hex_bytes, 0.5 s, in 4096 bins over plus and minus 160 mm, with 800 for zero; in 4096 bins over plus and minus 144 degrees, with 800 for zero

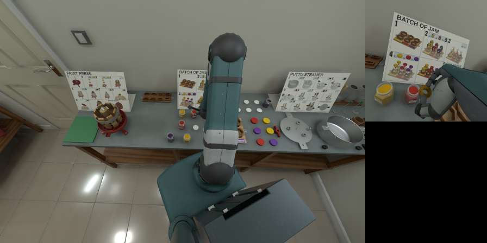R 102 762 559, -32 93 18, 49 -1 87, 16, tips 17 25 107, 18 67 108, 6 45 63. Base. Head -25 58. Camera 891, 0 85 53, 100 0 0

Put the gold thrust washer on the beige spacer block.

E1141486685C804716FDD800800800800800800800800800800800800800800
